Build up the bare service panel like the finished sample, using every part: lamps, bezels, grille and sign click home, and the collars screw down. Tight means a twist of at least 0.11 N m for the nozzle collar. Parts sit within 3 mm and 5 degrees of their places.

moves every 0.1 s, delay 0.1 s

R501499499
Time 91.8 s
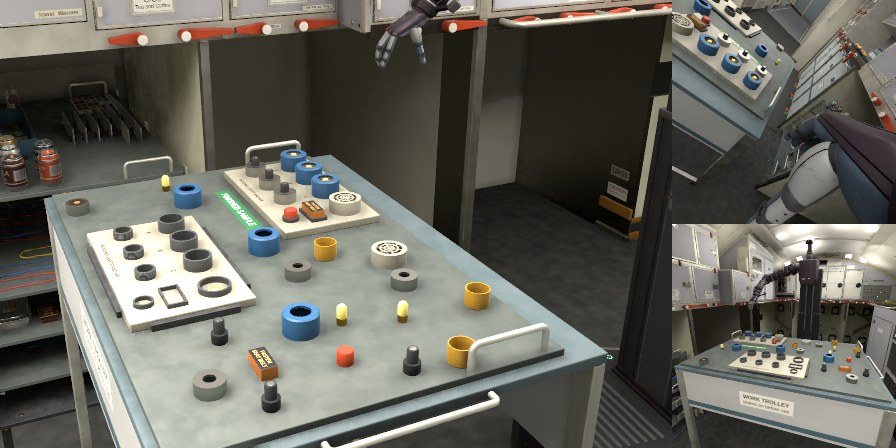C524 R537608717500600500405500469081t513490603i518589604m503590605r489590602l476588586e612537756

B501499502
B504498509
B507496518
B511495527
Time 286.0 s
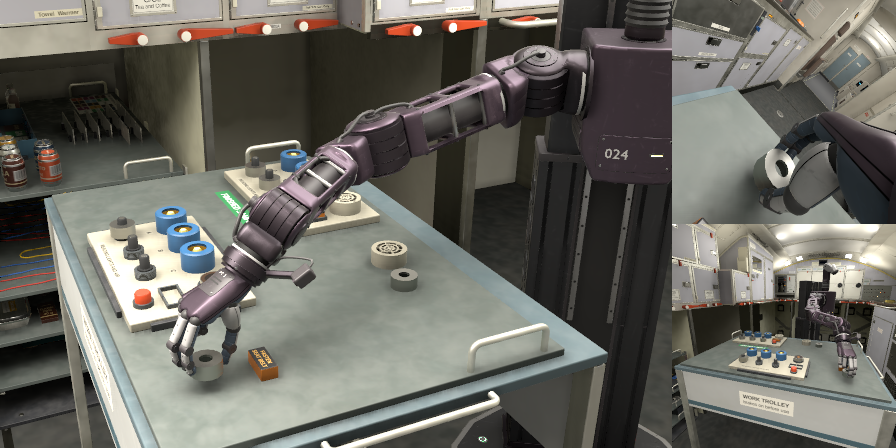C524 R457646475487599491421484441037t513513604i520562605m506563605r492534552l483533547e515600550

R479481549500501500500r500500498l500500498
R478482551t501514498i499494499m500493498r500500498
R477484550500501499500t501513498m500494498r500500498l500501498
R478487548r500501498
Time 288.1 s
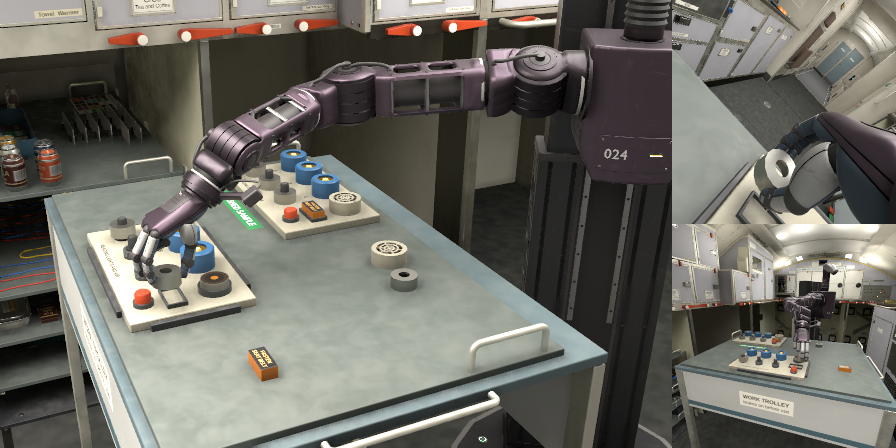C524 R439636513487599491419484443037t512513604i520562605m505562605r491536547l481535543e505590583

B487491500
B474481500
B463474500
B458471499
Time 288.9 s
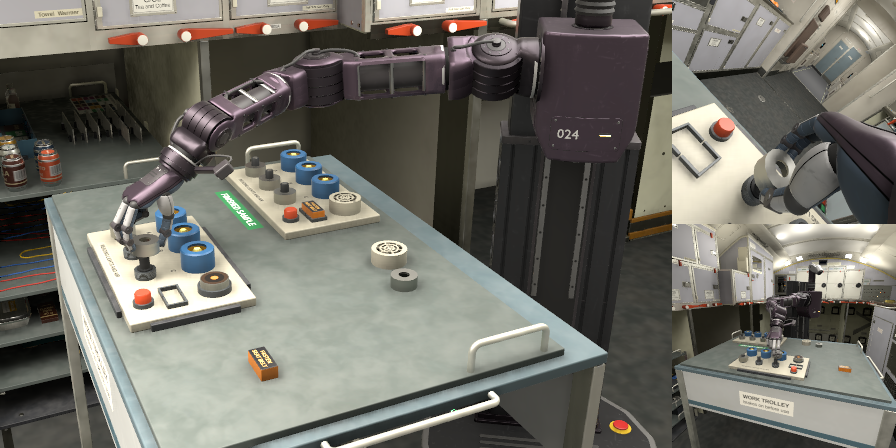C524 R425636540487599491419484443037t512513604i520562605m505562605r491536547l481535543e492590608

hold
hold
hold
hold
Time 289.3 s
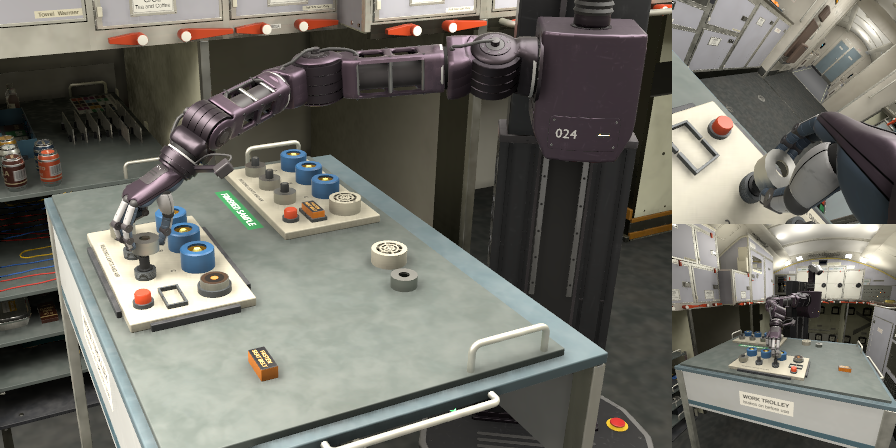C524 R426636539487599491419484443037t512513604i520562605m505562605r491536547l481535543e491590611

hold
hold
hold
hold
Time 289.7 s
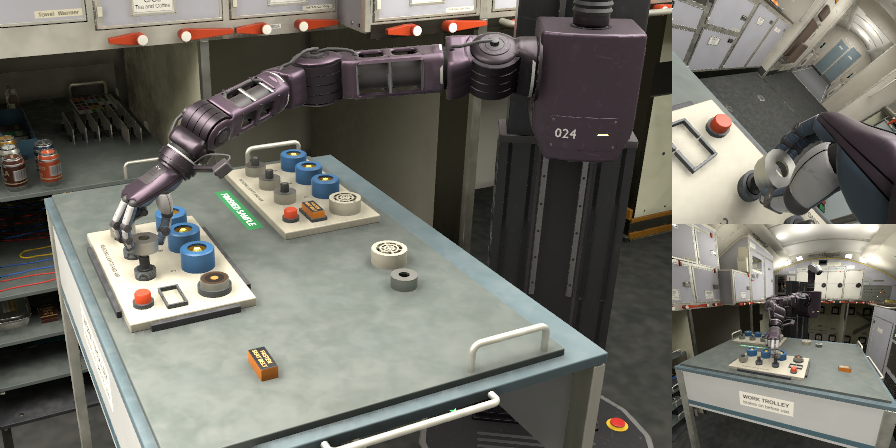C524 R425636540487599491419484443037t512513604i520562605m505562605r491536547l481535543e491590610

R501500500
R500505499501500499500
R499511499501500498500
R500517499
R501520500
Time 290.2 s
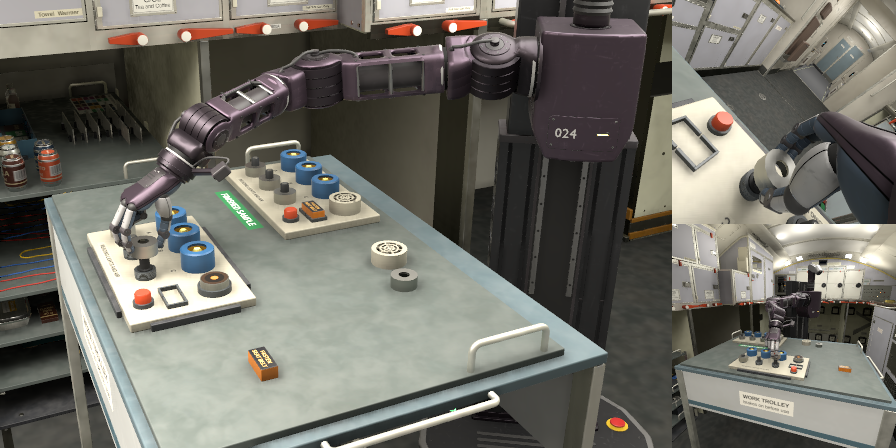C524 R425638540488599492419486443037t512513604i520562605m505562605r491536547l481535543e491591609

R501515500
R501509500
R501506500
R502506500500501500500
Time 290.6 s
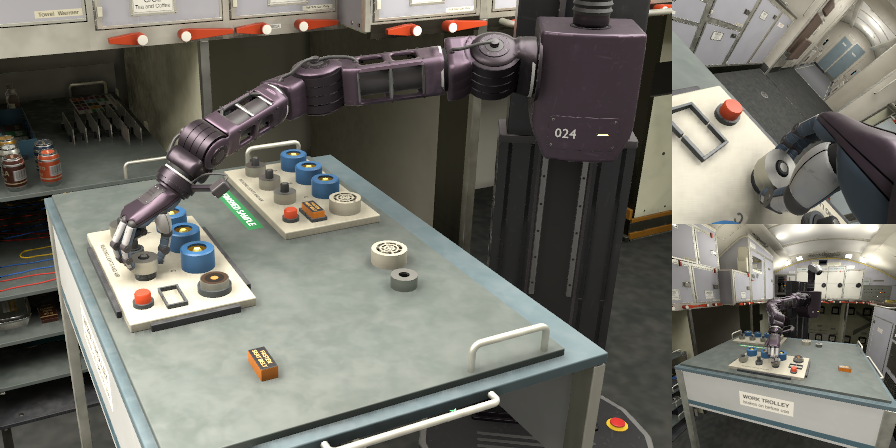C524 R425645540489599492419486443037t512513604i520562605m505562605r491536547l481535543e492593607

R502503500500508500500
R501500500500515500500
R501500500500520500500t500514498i499493499m501492498
R501500500500521500500t501516498i499492499m501491498
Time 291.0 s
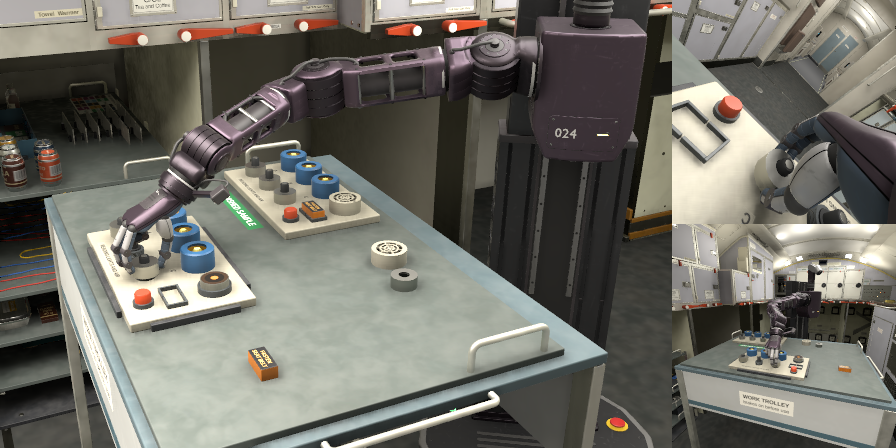C524 R425646540488599493414486451037t512513604i520562605m505563605r491536547l481535543e492594606

R502500500500521501500t501512498i499494499m500493498
R501500500500519501500t502513498
R501500500500513500500t502515498i499493499m500492498
Rt502517497i499492499m500491498
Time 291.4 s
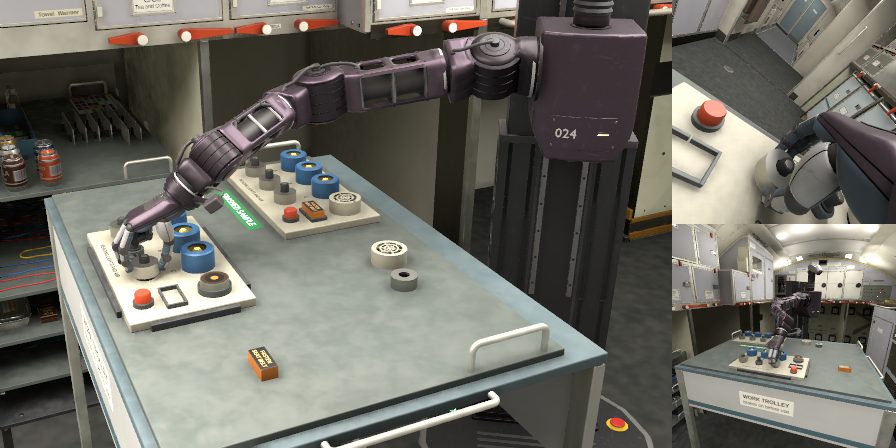C524 R425646540486599496404486477037t511513604i520562605m506563605r491536547l481535543e493596602

Rt502515498i499493499m500492498
Rt502513498m500493498
Rt502515498m500492498
Rt501508499i500496499m500496499
R501499500t499500500i500499500m499500500
Rt500498500i500502500m500502500
Rt500496500i500504500m500504500
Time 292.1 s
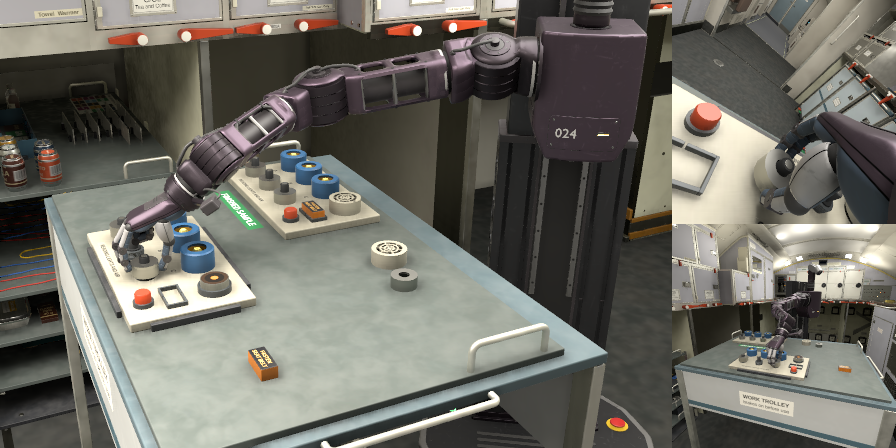C524 R425646540487599497403486482039t511512604i520563605m506564605r491536547l481535543e493596600

R502492501t500491500i500512500m500511500r500500501l500500501
R502479501t501482500i500519500m500518500r501497503l501498504
R506473502500496500500t501487500i500515500r500498505l500499503
R516478503501488499500m500508500r500499503l501498504
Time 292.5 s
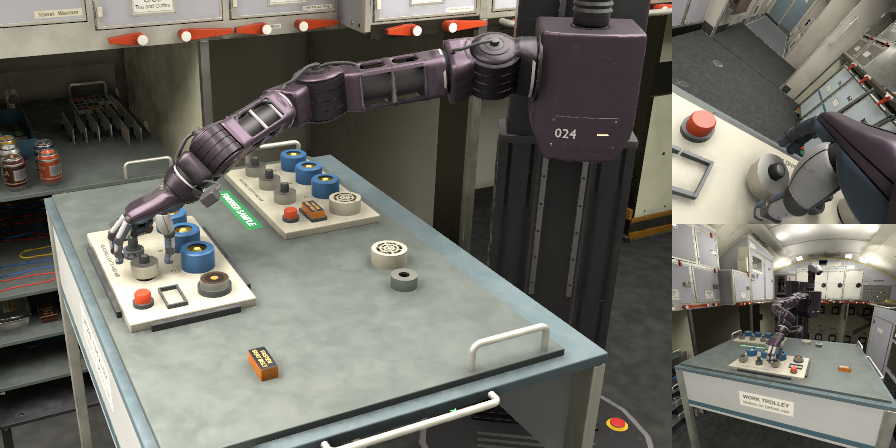C524 R425641540487599497403486482068t512498605i520579606m506578605r492534549l482534545e493595601

R525485506501482499500r500500502l500500502
R532491508501479499500r500500502
R537495509500479498500t500501500l500500501
R540497509500479498500r500500502l500500501
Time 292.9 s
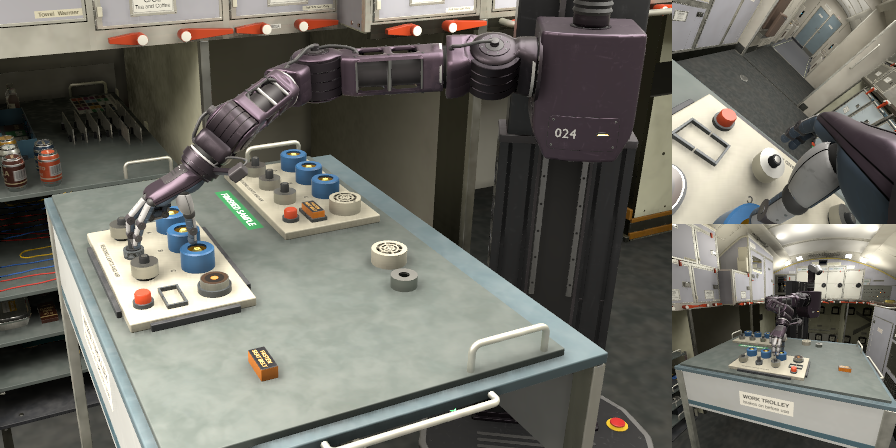C524 R435636542488599495410488459075t512495605i520583606m506583605r492534552l482534548e491589613

R541498509501479498500r500500502l500500501
R541500509501479498500
R541501509501479498500r500500502
R542501510501479498500l501500501e505488523
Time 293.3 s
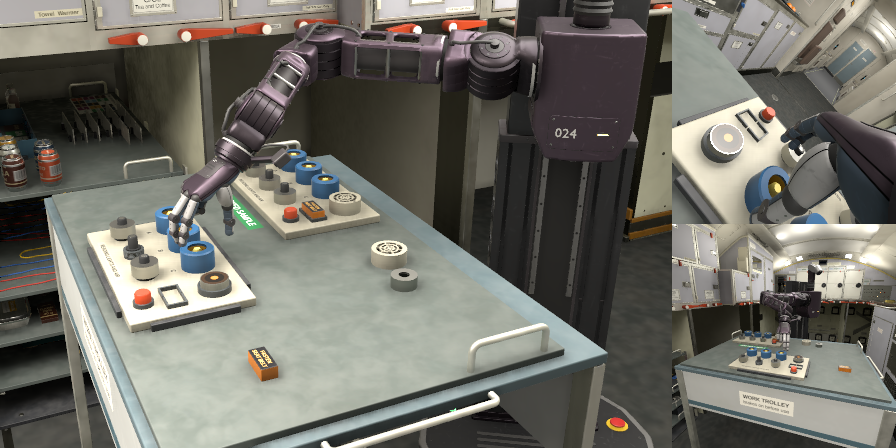C524 R450636545492599494425490435074t512496605i520583606m506583605r492534554l481534549e492582625

R542501510502480498500
R543502509501479498500
R543503509501479499500l500499500
R543503509502479499500
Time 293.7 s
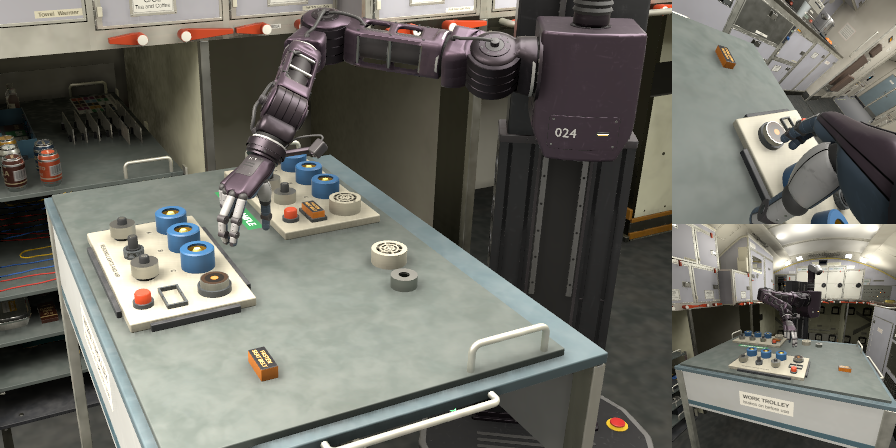C524 R467636549495600493445492417074t512496605i520583606m506583605r492534556l482534550e494577634

R543503509502479499500l500499500
R543503509502479498500
R542504509501480499500
R542504508501480499500
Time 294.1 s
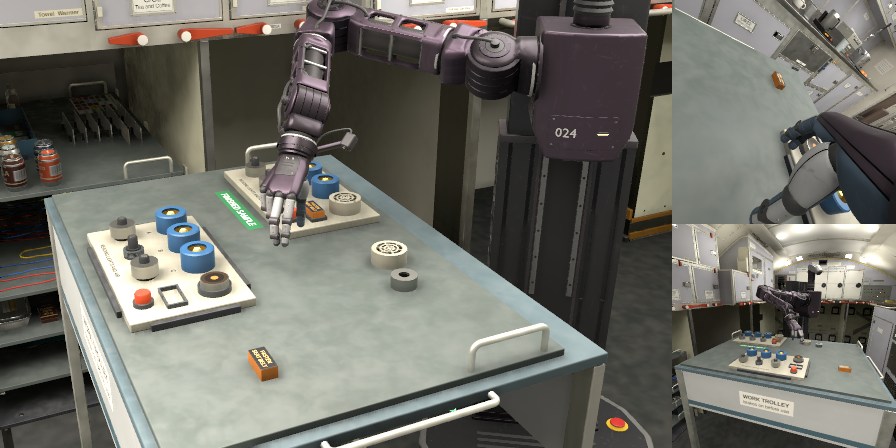C524 R483637553498600495471494404074t512496605i520583606m506583605r492534556l482533550e497572640

R542505508502479499500
R542505508502479499500e502498504
R542505508502479500500
R541506508502480500500
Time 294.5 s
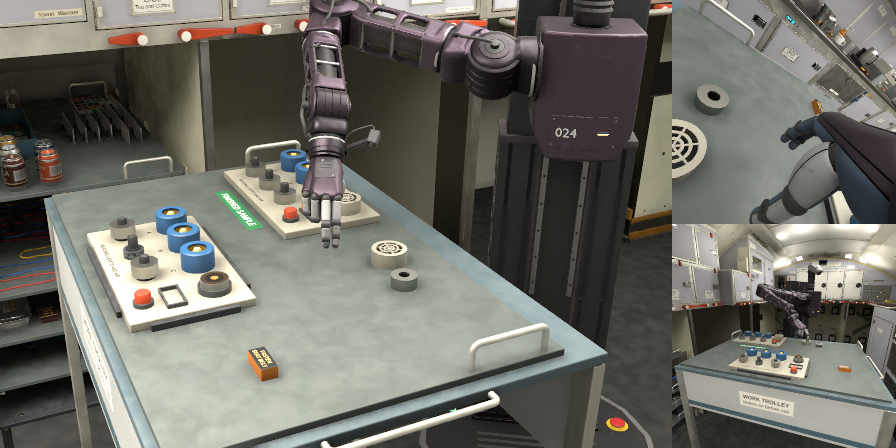C524 R500639556500600496499496400074t512496605i520583606m506583605r492534556l482533550e498570642

R540507508502479500500
R538508507502479500500
R535509506502480500500
R531511506502480500500
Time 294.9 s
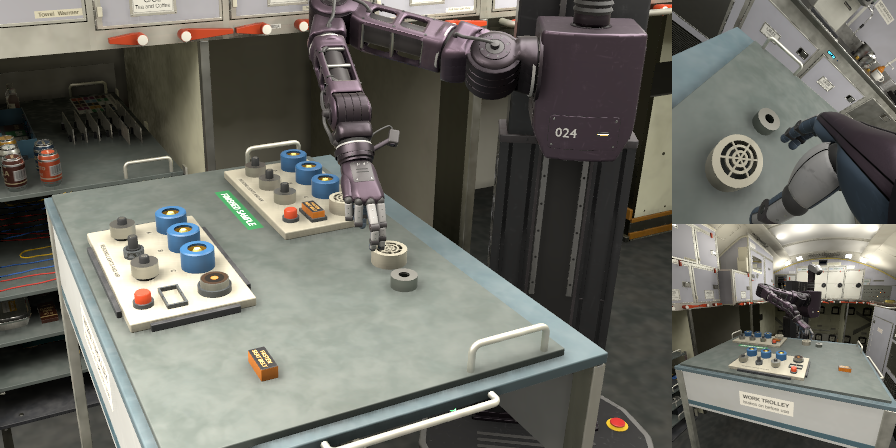C524 R515642560500600499527499404074t512496605i520583606m506583605r492534556l482533550e498570642

R522510504501484500500
hold
R504501500
hold
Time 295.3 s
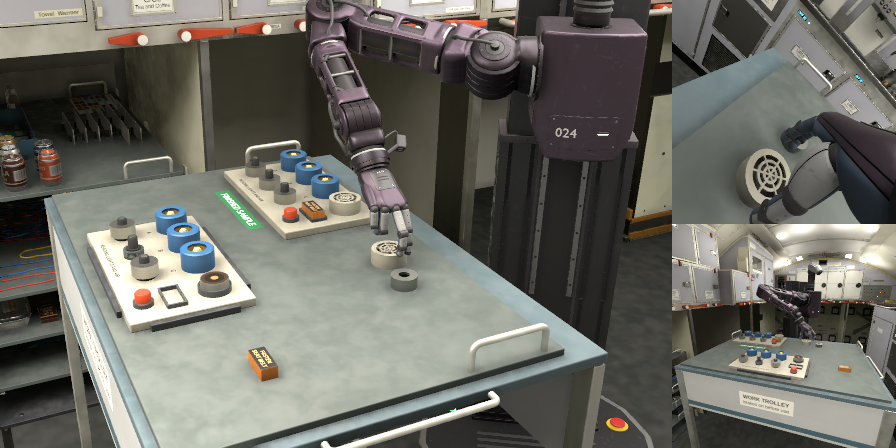C524 R522645561499600500544500410074t512496605i520583606m506583605r492534556l482533550e497571639

hold
R500511500t500505500i500496500m500495500
R500520500
R500517500m500495500
